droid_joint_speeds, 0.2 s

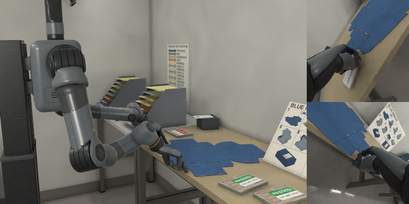R joints 3 23 -51 102 -22 -70 62, 473 -95 807, 6 -13 -99, 100 -6 7, 0, tips 35 77 95, 29 108 122, 6 41 65, -13 37 59. L joints -3 36 -17 97 22 -43 4, 543 341 807, 11 13 -99, -96 27 -8, 0, tips 35 -77 95, 29 -108 123, 6 -41 64, -13 -37 59. Torso joints 738. Base. Camera -4 -1288 1344, 31 93 -18, 95 -32 -2

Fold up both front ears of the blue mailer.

[-0.02, 0.01, 0.00, 0.03, -0.01, 0.00, 0.00, 1.00, 0.000, 0.000, 0.000, 0.000, 0.000, 0.000, 0.000, 0.000, 0.000, 0.000, 0.000, 0.000, -0.02, 0.00, 0.01, 0.04, -0.01, -0.01, 0.01, 1.00, 0.000, 0.000, 0.000, -0.003, -0.004, -0.007, 0.000, 0.000, 0.000, 0.000, 0.000, 0.000, -0.002, 0.000, 0.000, 0.00]
